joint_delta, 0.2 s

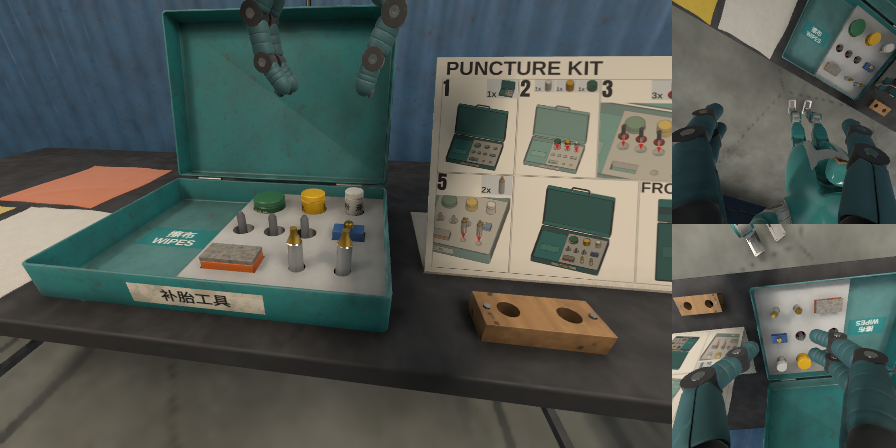R joints 101 50 -73 93 102 -93 2, 470 -101 244, 1 1 -100, 46 89 1, 55, tips 0 -37 145, 12 36 146, -12 35 146. L joints 130 59 -86 64 -61 115 -54, 474 234 483, 0 0 -100, 0 -100 0, 126, tips 0 75 145, 12 -74 147, -12 -74 147. Torso joints 486. Base. Head -17 29. Camera 195 -27 249, 84 -26 -48, -30 -96 0

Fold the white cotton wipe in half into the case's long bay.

R501499504496501494473501t500500500i500500500m500500500 B500500500
